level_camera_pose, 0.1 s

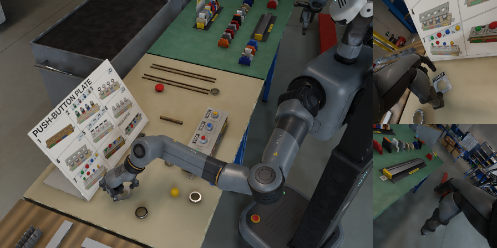R 566 839 1513, 0 100 0, 22 0 98, 96, tips 17 -13 122, 29 106 123, 6 107 125, -18 107 121. L -221 961 658, 1 100 1, 96 -2 27, 39, tips 16 -8 116, 27 -84 117, 6 -44 75, -13 -40 66. Base. Camera 991, 0 71 71, 100 0 0
R642710628500600500522500598096t500500500i500500500m500500500r500500500 L445740414501600501596498527039t500500500i500500500m500500500r500500500 B500500500

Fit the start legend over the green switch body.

R641710628 L445740414501600501594499535039t500500499i500499501m500500499
